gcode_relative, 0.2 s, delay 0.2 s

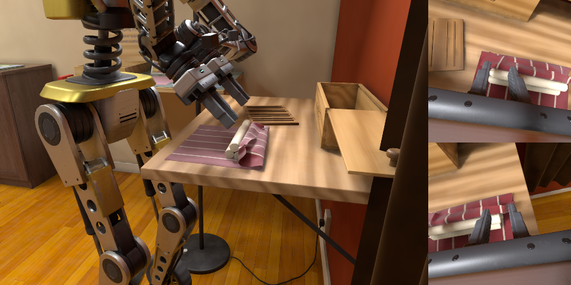R 360 -31 93, 67 20 -72, 29 -96 0, 30. L 306 142 95, 66 20 -72, 29 -96 0, 31. Base. Camera 645 -569 271, -48 80 -35, 86 51 -1

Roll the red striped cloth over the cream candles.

G4 P0
